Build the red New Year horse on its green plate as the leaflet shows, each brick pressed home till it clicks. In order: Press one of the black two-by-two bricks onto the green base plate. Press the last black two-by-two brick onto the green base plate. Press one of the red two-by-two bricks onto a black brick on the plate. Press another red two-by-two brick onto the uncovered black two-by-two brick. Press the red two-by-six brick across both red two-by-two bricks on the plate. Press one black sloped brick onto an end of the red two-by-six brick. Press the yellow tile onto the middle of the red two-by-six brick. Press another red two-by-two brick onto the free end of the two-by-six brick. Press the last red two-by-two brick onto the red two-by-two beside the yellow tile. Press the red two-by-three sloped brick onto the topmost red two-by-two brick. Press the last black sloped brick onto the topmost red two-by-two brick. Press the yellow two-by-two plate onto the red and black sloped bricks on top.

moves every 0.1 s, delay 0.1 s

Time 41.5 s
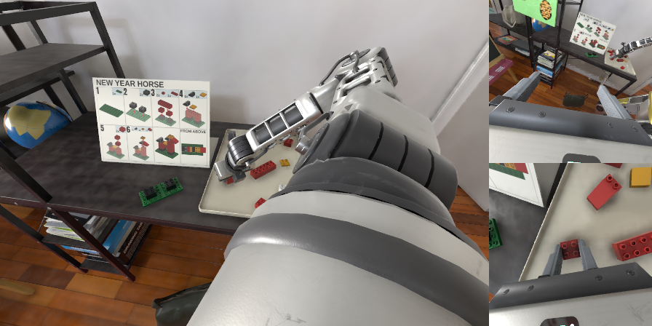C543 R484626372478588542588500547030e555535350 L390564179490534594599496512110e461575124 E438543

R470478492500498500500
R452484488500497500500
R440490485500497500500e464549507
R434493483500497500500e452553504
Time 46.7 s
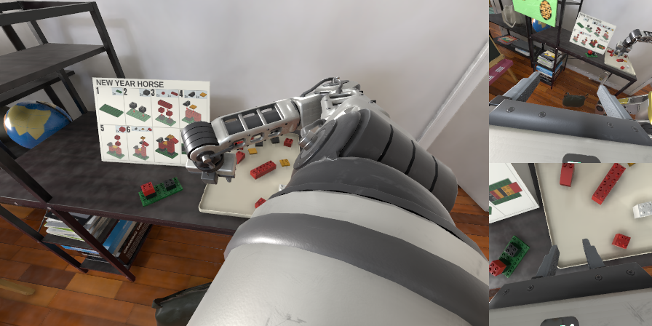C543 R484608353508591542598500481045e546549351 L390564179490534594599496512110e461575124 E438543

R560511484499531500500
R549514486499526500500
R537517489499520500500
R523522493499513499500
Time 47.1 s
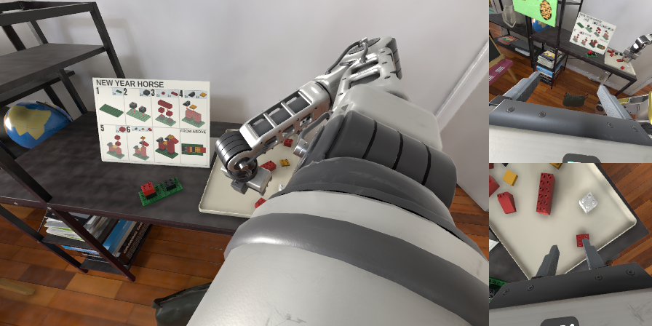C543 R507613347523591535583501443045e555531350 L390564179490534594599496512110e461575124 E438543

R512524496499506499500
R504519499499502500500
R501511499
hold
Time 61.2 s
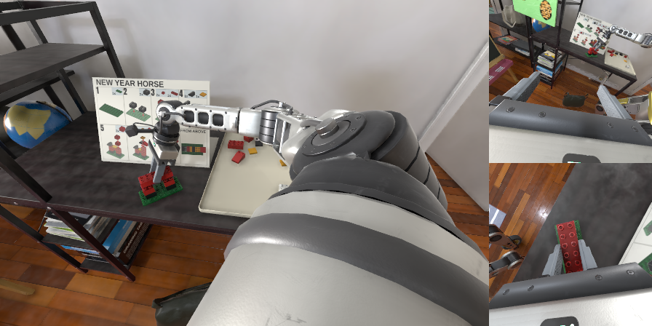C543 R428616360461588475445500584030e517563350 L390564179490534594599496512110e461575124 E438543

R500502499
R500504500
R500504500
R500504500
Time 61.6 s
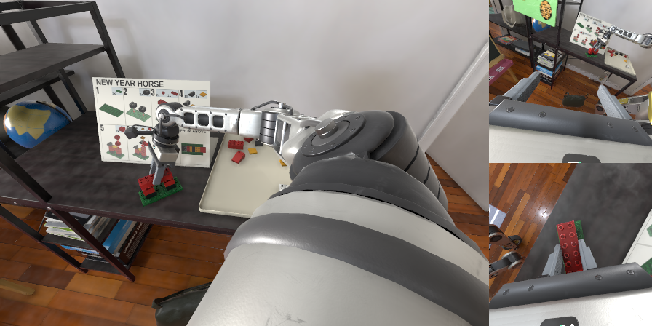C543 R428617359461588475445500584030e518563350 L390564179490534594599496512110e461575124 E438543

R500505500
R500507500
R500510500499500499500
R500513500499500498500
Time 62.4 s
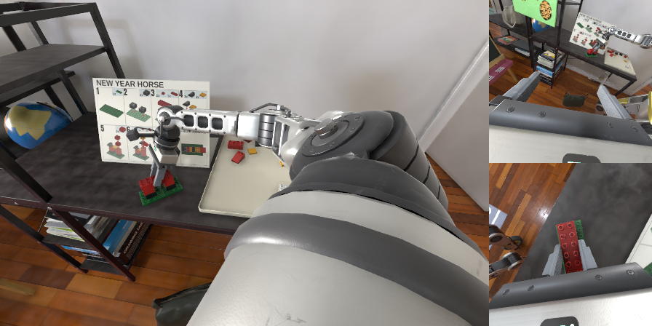C543 R427618360460588474445500584030e516564350 L390564180490533594599496512110e460575125 E438543

hold
hold
R500508500501500499510
R500502500501500500514
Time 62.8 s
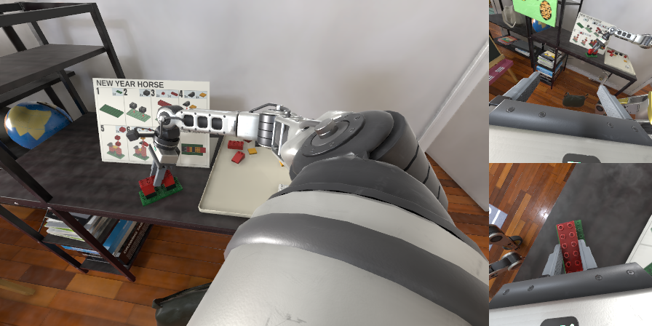C543 R427618360461588474445501584030e516564350 L390564180490533594599496512110e460575125 E438543

R500500500
R500494500
R500491500
R500486501
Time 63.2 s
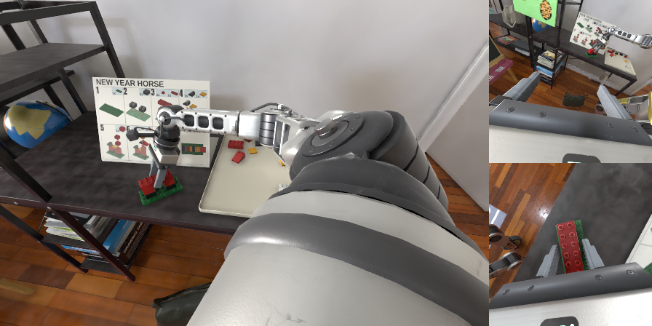C543 R428618359461588474445500584044e517564350 L390563179490534594599496512110e461575124 E438543

R504478503500503500500
R509473505500507500500
R517477510500514500500
R525485515500521499492
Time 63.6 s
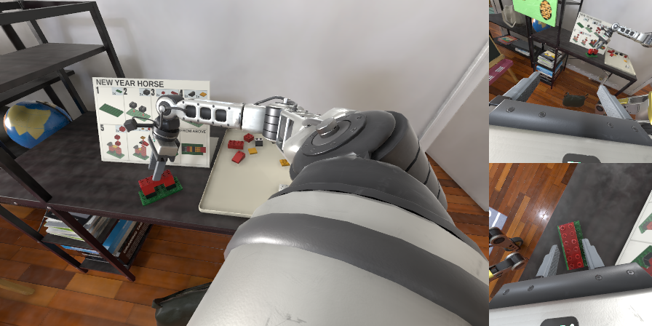C543 R430610361459588476449500586044e521560352 L390563179490534594599496512110e461575124 E438543

R533492521500527499500
R539495525500531499500
R542498528500533499500
R543500530500533499500
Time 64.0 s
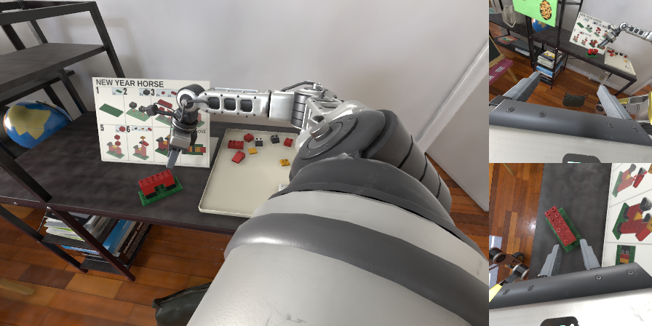C543 R443605369455589493485500599036e537552353 L390564179490534594599496512110e461575124 E438543

R545502532499533499500
R547503534499533499500
R548504536499533499500
R548504538499533499500
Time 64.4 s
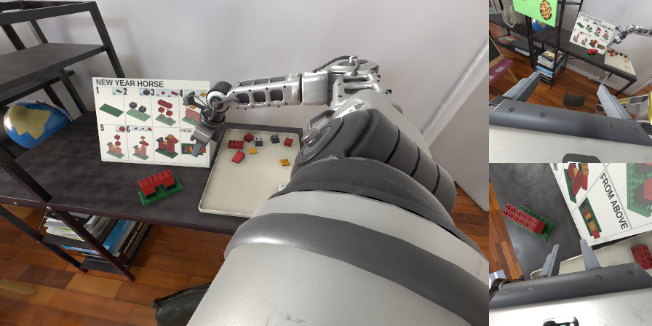C543 R462605383458589515533500594036e551538351 L390564179490534594599496512110e461575124 E438543

R549505539499533498500
R549505541499533498500
R549506542500533499500
R548508543500533499500
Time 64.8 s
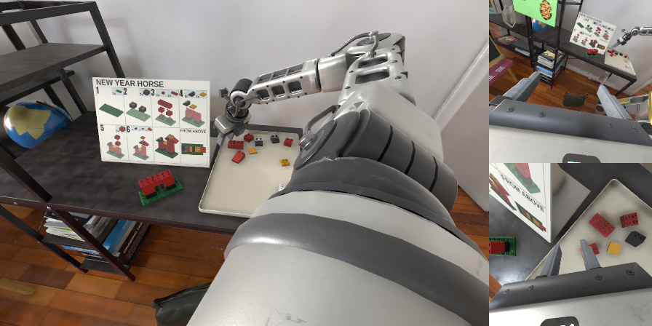C543 R483607400471591531574500567036e556529349 L390564179490534594599496512110e461575124 E438543

R547509542499532499500
R544511541499531499500
R538514535499527500500
R530517528500521500500
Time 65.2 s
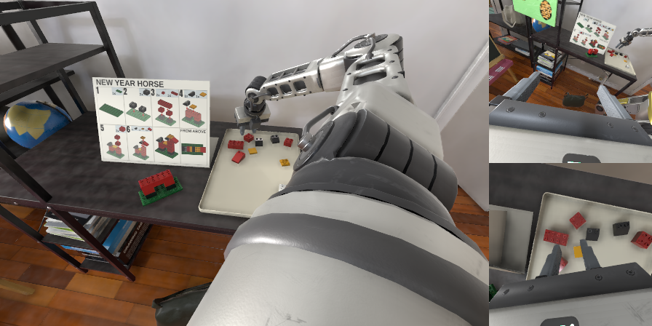C543 R503611418489591540597500526036e555531350 L390564179490534594599496512110e461575124 E438543

R519520518500513499500
R509522509500507499500
R503517503
R501510501
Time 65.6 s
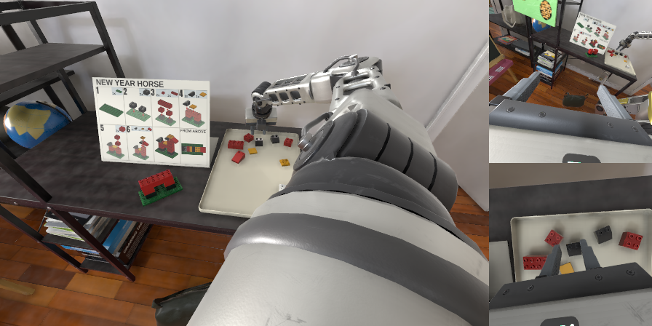C543 R512619427499591540600500504036e551540351 L390564179490534594599496512110e461575124 E438543

R500504500
hold
R500500500
hold
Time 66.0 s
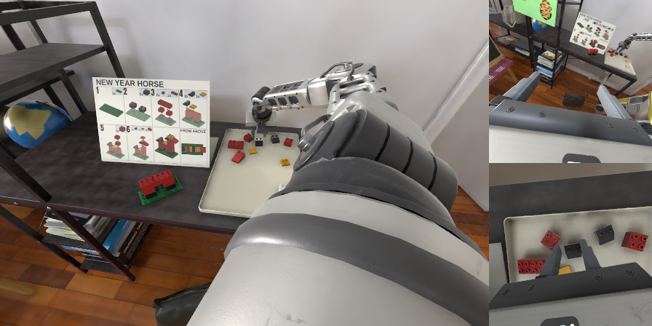C543 R512622427499591541600500503036e551542351 L390564179490534594599496512110e461575124 E438543

R500500500
R500503499
R500507497
R500512497
R500514499
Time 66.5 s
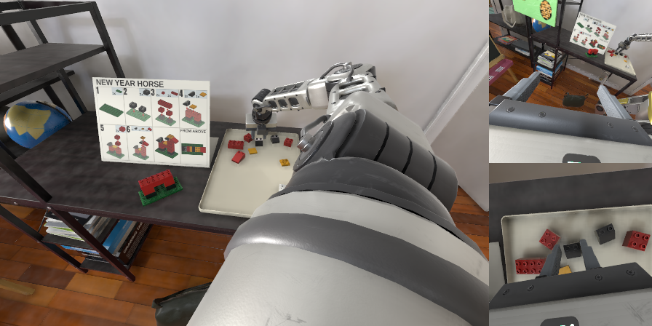C543 R512624426499591541600500503036e551542351 L390564179490534594599496512110e461575124 E438543

R500513500
R500509500
hold
R500501500
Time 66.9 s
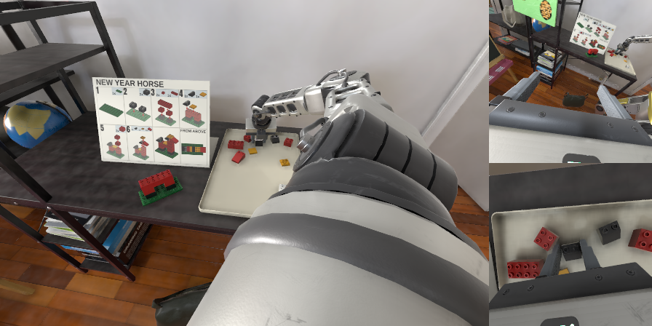C543 R512628426499591541600500503036e549545351 L390564179490534594599496512110e461575124 E438543

hold
hold
R500500500500501500463
hold
hold
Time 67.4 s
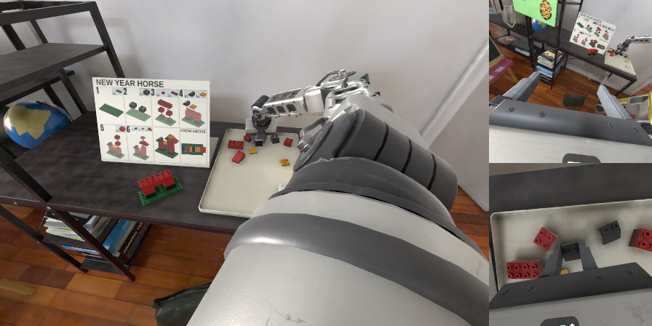C543 R512629426499591541600499503030e549545351 L390564179490534594599496512110e461575124 E438543

hold
R500499500
R500493500
R499484499
R497472497500501501500
R493464493500502500500
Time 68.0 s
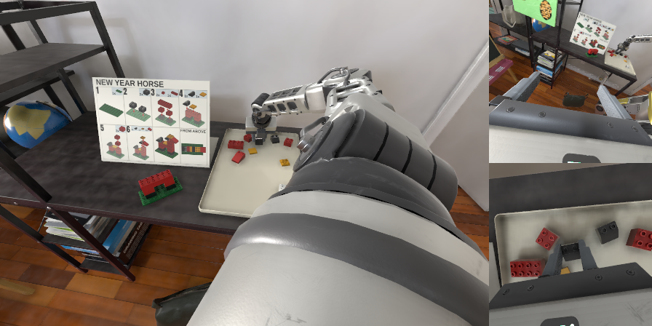C543 R512625426499591541600500502030e550543351 L390564179490534594599496512110e461575124 E438543

R483465482499506500500
R472473471498510500500
R463481461498514500500
R456487456498516500500
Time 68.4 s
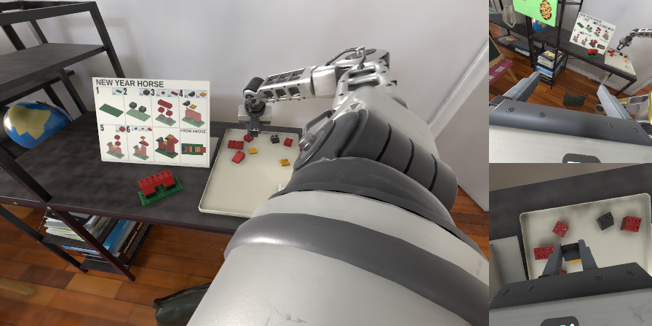C543 R505612418502592540600500494030e553536350 L390564179490534594599496512110e461575124 E438543

R452492454498517500500
R450495455498517500500
R449497456499517501500e462533505
R448498458499517501500
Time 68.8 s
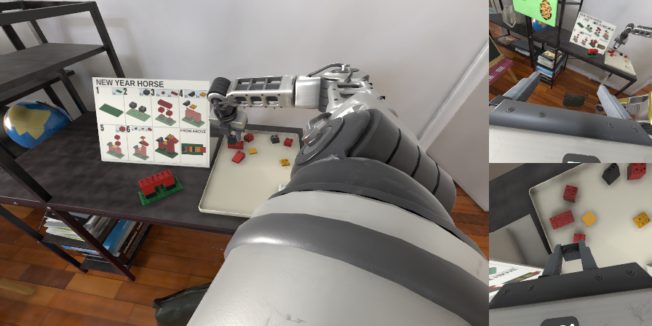C543 R485607399511593536595500470030e545546352 L390564179490534594599496512110e461575124 E438543

R446498459499517500500
R445500460499517499500
R445500461500517499500e438516494
R444500462501517500500e437501493
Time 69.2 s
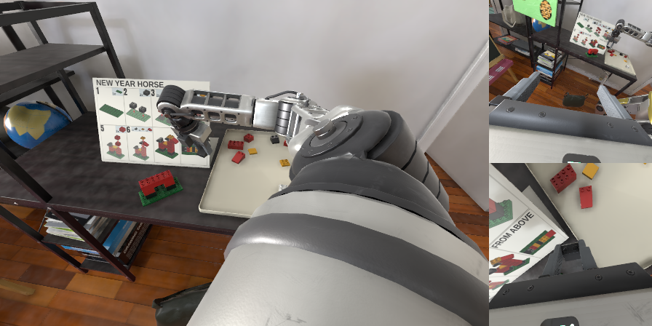C543 R462607381519593531585500447030e523560352 L390564179490534594599496512110e461575124 E438543

R443500464501517500500e436491490
R444500465501517499500e434487484
R447501468502516499500
R452503471502514499500
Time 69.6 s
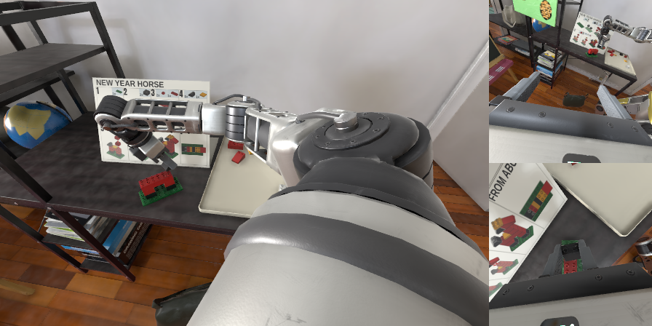C543 R438607365528592526569500427030e495557347 L390564179490534594599496512110e461575124 E438543

R464507477501511499500
R476510485501507499500
R488510494500503500500
R496508498
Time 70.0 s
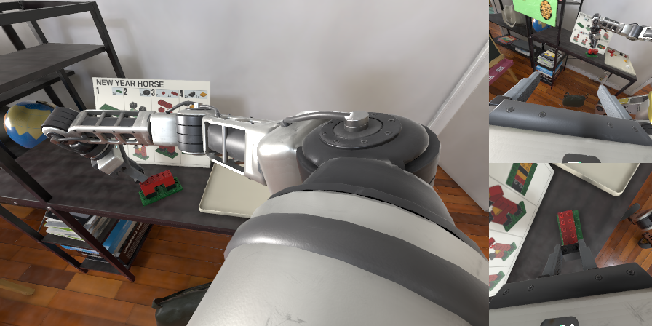C543 R422609356534591523555500417030e475556335 L390564179490534594599496512110e461575124 E438543

hold
hold
hold
hold
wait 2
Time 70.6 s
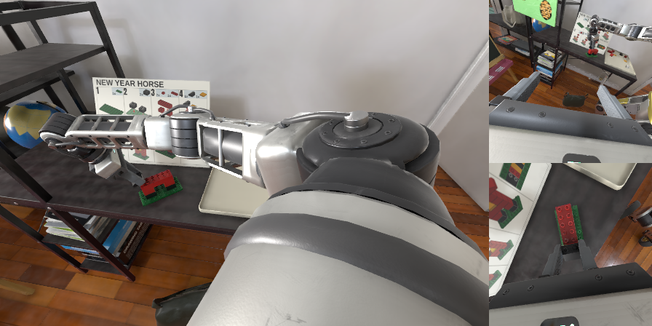C543 R421611355534591522555500417030e474556333 L390564179490534594599496512110e461575124 E438543

hold
R500502500
R499503501500501500500
R499504500
R499503500
R500504500
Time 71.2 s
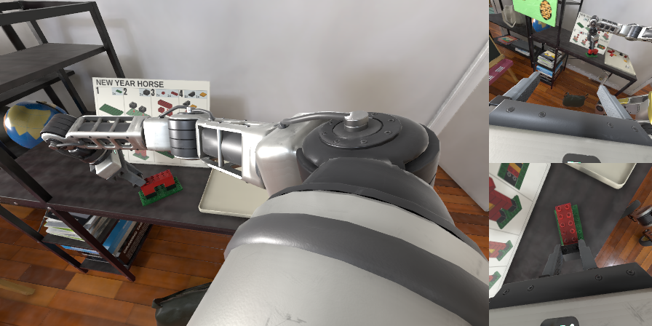C543 R421612355534591522554500416030e473557333 L390564179490534594599496512110e461575124 E438543

R500504500
R500505500
R500508500
R500511500
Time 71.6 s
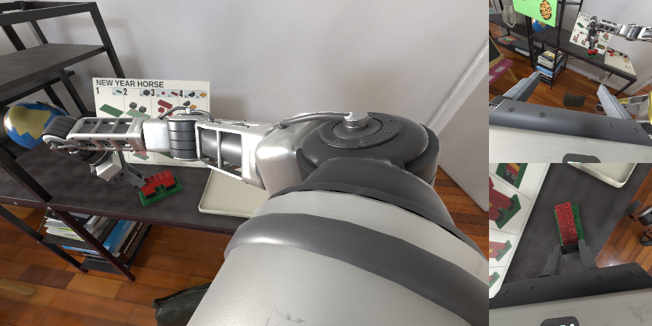C543 R421613355534591522554500416030e473557333 L390564179490534594599496512110e461575124 E438543

R500513500499500500500
R500514500
hold
hold
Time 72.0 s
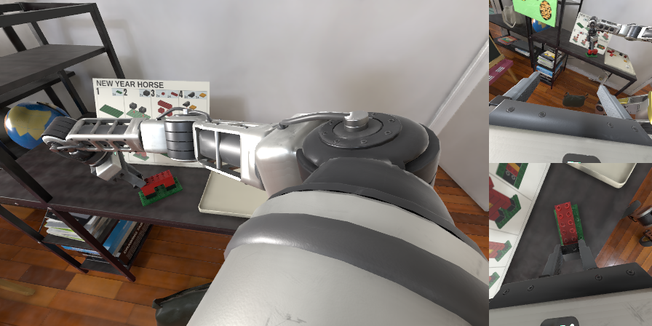C543 R420613356535591522554500416030e472557332 L390564180490533594599496512110e460575125 E438543

R501507500
R501501500500500501500
R500497500
R500494500
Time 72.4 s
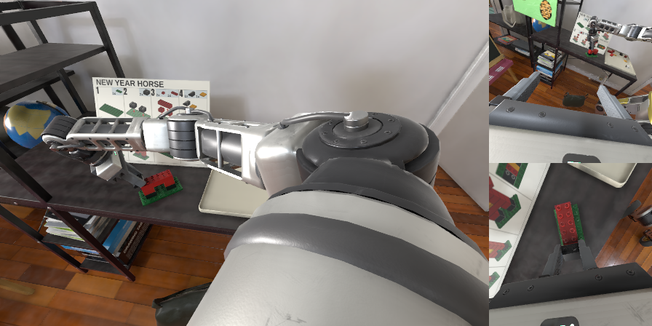C543 R421613355534591522554500416030e473557332 L390564179490534594599496512110e461575124 E438543

R500494500
hold
hold
hold
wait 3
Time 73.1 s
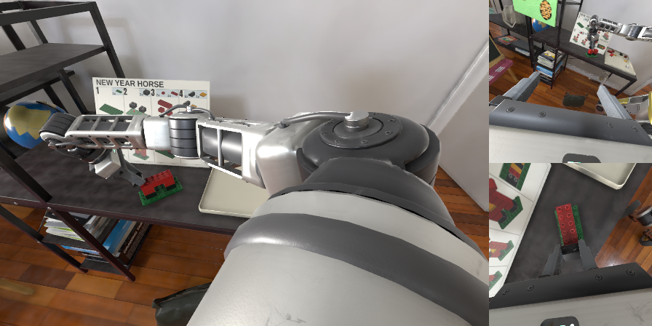C543 R421611355534591522554500416030e473556333 L390564179490534594599496512110e461575124 E438543

R500501499
R500503499
R500504499
R500504500
R500504500
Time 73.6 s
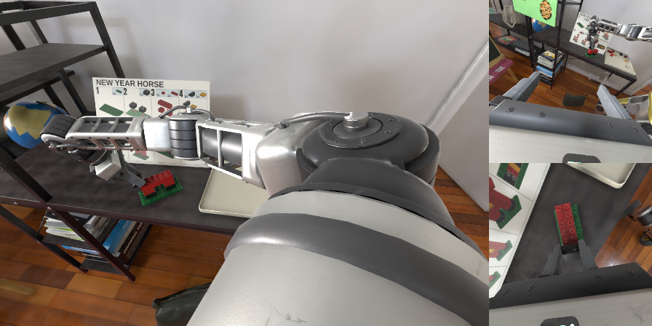C543 R421612355534591522554500416030e473557333 L390564179490534594599496512110e461575124 E438543

R500504500
R500505500
R500507500
R500509500499500500500
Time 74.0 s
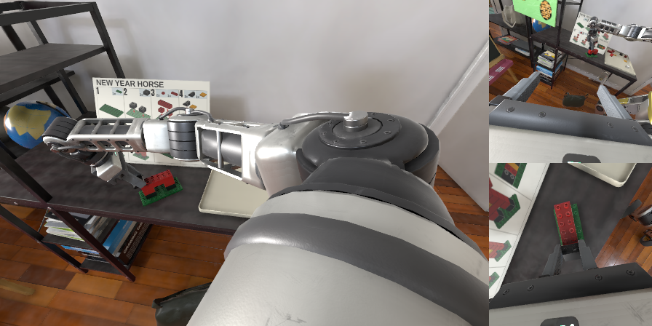C543 R421614355534591522554500416030e473557333 L390564179490534594599496512110e461575124 E438543

R500509500
hold
hold
R500505500499499500510
R500501500500499500512
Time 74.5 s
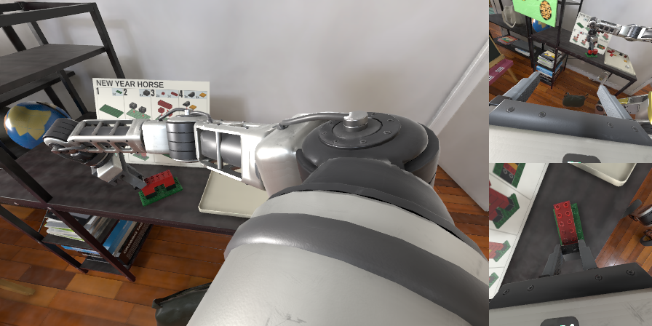C543 R421614355534591522554500416030e472557332 L390564180490533594599496512110e460575124 E438543

hold
R500495500
R500491500
R500485501
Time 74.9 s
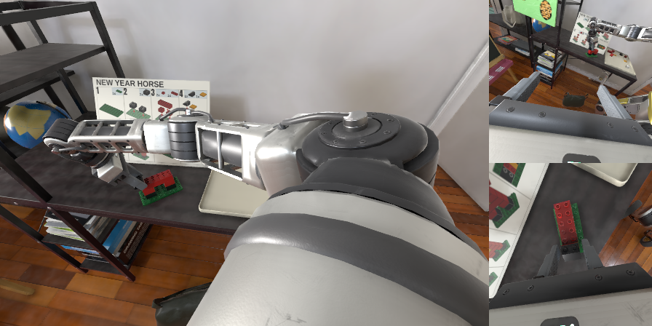C543 R421614355534591523555500416042e473557332 L390564179490534594599496512110e461575124 E438543

R504476502500499500500
R508470505500497500500
R518474512500493500500e522488523
R529483519500488499500e535486530
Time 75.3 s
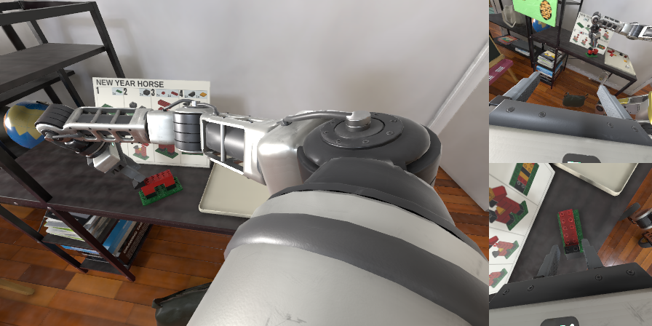C543 R423604356533591524557501418042e476554336 L390564179490534594599496512110e461575124 E438543

R542494526500483499500e549487534
R550501530500479499500
R555505533501478498500
R555507534502477498500
